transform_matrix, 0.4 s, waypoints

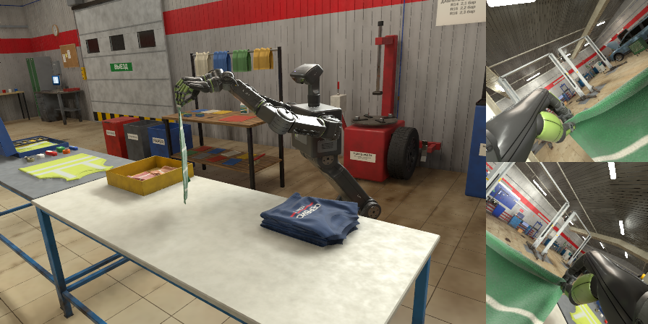R 706 -86 547, 67 2 -74, 74 2 67, 0, tips 15 43 122, 17 59 126, 4 55 125, -12 50 122, -28 52 109. L 720 164 543, 67 -2 -75, -74 3 -67, 1, tips 16 -38 124, 21 -54 126, 6 -54 126, -13 -46 122, -28 -49 110. Base. Camera 832 1743 729, -22 -93 -29, -97 25 -6
right matrix: -0.028 0.739 0.673 0.706 1.000 0.021 0.018 -0.086 -0.001 0.673 -0.739 0.547; gripper: 0.000; thumb: 0.015 0.043 0.122; index: 0.017 0.059 0.126; middle: 0.004 0.055 0.125; ring: -0.012 0.050 0.122; little: -0.028 0.052 0.109
left matrix: -0.031 -0.745 0.667 0.720 -1.000 0.026 -0.017 0.164 -0.005 -0.667 -0.745 0.543; gripper: 0.001; thumb: 0.016 -0.038 0.124; index: 0.021 -0.054 0.126; middle: 0.006 -0.054 0.126; ring: -0.013 -0.046 0.122; little: -0.028 -0.049 0.110
base: 0.000 0.000 0.000

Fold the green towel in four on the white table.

right matrix: -0.027 0.742 0.670 0.708 1.000 0.021 0.017 -0.087 -0.001 0.670 -0.742 0.542; thumb: 0.020 0.071 0.106; index: 0.019 0.037 0.117; middle: 0.005 0.046 0.120
left matrix: -0.031 -0.748 0.663 0.722 -1.000 0.026 -0.017 0.164 -0.005 -0.663 -0.748 0.537; gripper: 0.000; thumb: 0.020 -0.074 0.105; index: 0.019 -0.032 0.116; middle: 0.005 -0.042 0.120; ring: -0.013 -0.047 0.122; little: -0.027 -0.049 0.109
